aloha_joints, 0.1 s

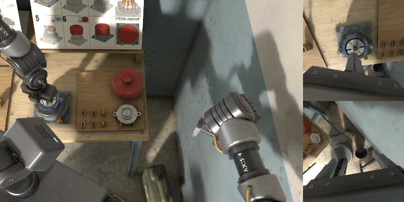R joints -16 140 35 117 -72 46 147, 401 -374 341, 0 0 -100, 0 -100 0, 110. L joints 131 19 -147 144 -36 -2 21, 347 224 96, 0 -1 -100, 13 -99 1, 3. Torso joints 651. Camera 18 -257 1210, 43 11 -90, 44 -89 10
[2.295, 0.324, -2.558, 2.511, -0.623, -0.041, 0.371, 0.02, -0.271, 2.438, 0.614, 2.045, -1.264, 0.800, 2.573, 1.00, 0.651]

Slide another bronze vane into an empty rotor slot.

[2.260, 0.340, -2.536, 2.510, -0.657, -0.059, 0.385, 0.00, -0.274, 2.440, 0.616, 2.044, -1.263, 0.800, 2.575, 1.00, 0.651]
